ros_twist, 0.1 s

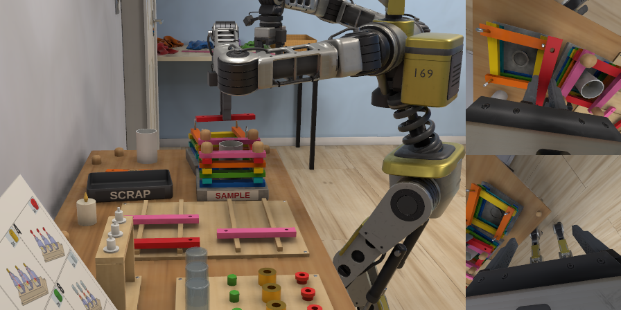R 402 -30 242, 0 0 -100, 0 -100 0, 110. L 400 225 154, -1 0 -100, -67 74 1, 21. Base. Camera -416 1614 509, 48 -83 -28, -87 -50 1

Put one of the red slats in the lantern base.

right_twist: {linear: {x: 0.000, y: 0.000, z: 0.000}, angular: {x: 0.00, y: 0.00, z: 0.00}}
right_gripper: {position: 0.110}
left_twist: {linear: {x: 0.016, y: -0.016, z: -0.060}, angular: {x: 0.00, y: 0.00, z: 0.00}}
left_gripper: {position: 0.000}
cmd_vel: {linear: {x: 0.000, y: 0.000}, angular: {z: 0.00}}
